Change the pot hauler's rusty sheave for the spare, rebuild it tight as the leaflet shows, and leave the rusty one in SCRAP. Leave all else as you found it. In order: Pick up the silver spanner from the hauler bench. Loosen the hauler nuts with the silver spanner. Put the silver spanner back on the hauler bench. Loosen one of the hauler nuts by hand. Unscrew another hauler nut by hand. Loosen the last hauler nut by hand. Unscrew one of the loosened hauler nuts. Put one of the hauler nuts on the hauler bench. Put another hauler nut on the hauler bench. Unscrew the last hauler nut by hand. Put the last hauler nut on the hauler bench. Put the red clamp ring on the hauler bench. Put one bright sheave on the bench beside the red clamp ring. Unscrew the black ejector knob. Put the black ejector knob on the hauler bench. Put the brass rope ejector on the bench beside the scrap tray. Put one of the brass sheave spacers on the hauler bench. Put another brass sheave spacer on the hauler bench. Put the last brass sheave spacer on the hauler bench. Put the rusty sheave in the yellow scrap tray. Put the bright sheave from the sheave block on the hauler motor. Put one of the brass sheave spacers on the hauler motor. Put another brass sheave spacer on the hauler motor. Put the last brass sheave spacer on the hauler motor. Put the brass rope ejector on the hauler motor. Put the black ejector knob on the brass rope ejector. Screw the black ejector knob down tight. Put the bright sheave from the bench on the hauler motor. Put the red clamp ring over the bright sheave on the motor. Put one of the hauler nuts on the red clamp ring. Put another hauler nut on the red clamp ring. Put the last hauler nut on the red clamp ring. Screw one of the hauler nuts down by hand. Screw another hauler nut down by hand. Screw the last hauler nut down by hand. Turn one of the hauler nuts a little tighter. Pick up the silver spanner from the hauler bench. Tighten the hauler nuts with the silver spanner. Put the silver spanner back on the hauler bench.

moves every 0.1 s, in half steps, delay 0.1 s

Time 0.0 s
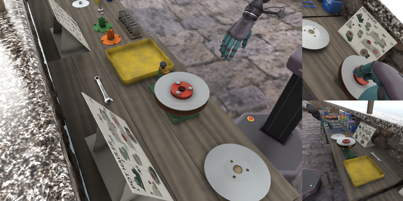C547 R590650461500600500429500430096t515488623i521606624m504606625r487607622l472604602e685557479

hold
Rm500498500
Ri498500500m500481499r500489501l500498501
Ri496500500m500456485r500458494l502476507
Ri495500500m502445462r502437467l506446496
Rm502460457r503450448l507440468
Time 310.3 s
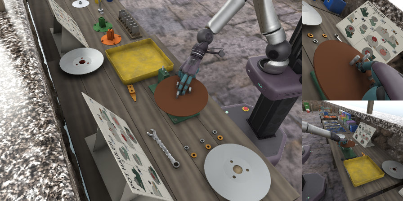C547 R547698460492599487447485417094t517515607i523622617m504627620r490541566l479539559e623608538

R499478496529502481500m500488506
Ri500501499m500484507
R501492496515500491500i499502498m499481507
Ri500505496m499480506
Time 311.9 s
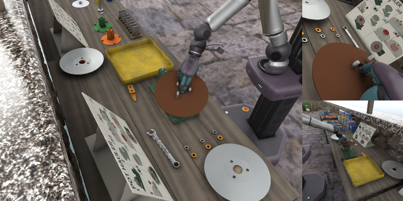C547 R547695459502600502449503414079t516507611i513615620m504586613r490541563l478539556e623605529

Rt497515496i505483507r500500498l500501499
Ri505482507r500501497l500501498
Rt498513496i504485506
hold
Rr500499500l501500501
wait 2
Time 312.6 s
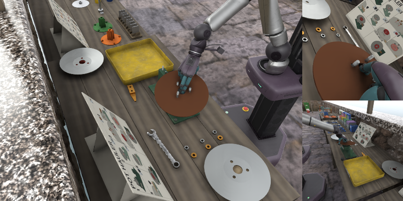C547 R547695459502600503449503414078t516508610i514615619m504587612r490542561l478540555e623605529

R497496507492506499500
R497494507484506499500
R495492507473504499500
R493484505465504500500
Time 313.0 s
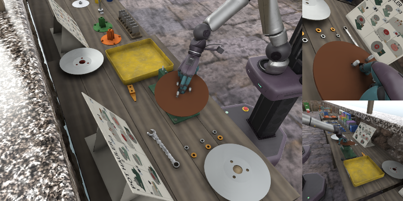C547 R547695459503600500449502414078t516508610i514615619m504587611r490541561l479540556e623606530

R493470505466504502500
R493452505470506505500
R493430505475506508500t499512497i501484506r500500501
R494418503480508512500
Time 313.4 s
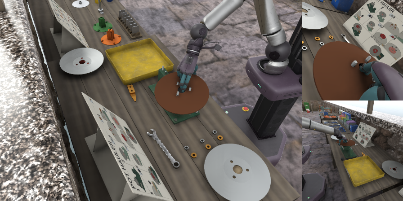C547 R547694459506599487450492414077t517507610i514614620m504586611r490541561l479540556e621610538

R498420500482514511500
R498428502486524511500i502485506
R496448513489534508500
R485452533493540507500t492513496i506484507
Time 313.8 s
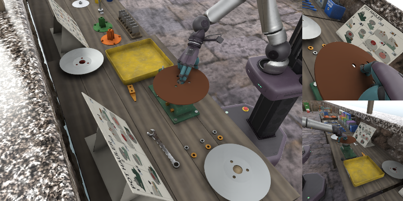C547 R546684459502598481446485417077t522507611i510614619m503584610r490540561l479540556e626607540

R463464565495546505500
R447474592493548505500
R434484609495548507500
R430488613495548507500
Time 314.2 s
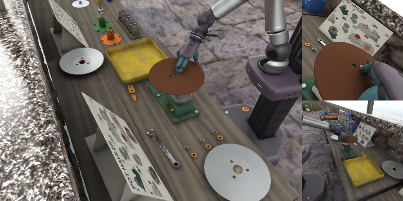C547 R541680468496598480427484434078t522507611i510615619m503584610r490540561l479540556e635602536

R429488616495548507500
R430490613497548507500
R429490616497548507500
R429490616499548506500
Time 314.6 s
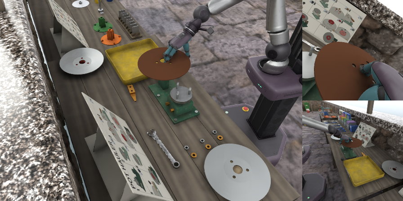C547 R531679484491598481414483452078t522507611i510615619m503584610r490540561l479540556e636601535

R428488614499548506500
R428486614499548508500
R430486613499548508500
R430488613499548508500
